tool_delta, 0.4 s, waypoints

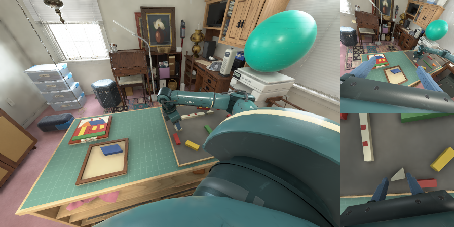R 37 451 462, 29 95 12, 37 0 -93, 49. L -438 114 103, 33 33 88, 94 -8 -33, 110. Base. Head -43 39. Camera 1360, 0 63 78, 100 0 0

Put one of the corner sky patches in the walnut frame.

R495501518500500500500 L500500500 B500500500
